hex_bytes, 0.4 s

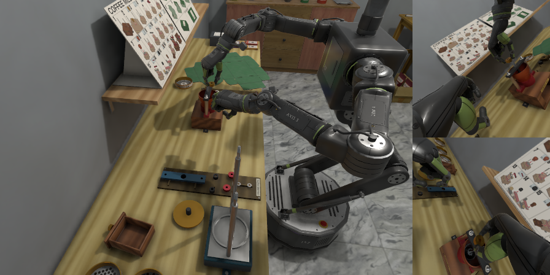R 25 530 959, 2 100 -1, -90 1 -43, 10, tips 14 31 124, 15 67 125, 7 45 63, -10 43 56, -22 42 51. L 47 543 765, -40 87 30, 70 50 -52, 12, tips 17 -27 106, 18 -66 108, 6 -44 74, -10 -40 66, -22 -39 60. Base. Camera 760, 0 66 75, 100 0 0

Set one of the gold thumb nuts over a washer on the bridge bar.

87F96F8F07FF8037D5FFF8008008008008008008008008008008008008008008008008007FE800800800DDA800800800800800800800800800800800800800800800800800800
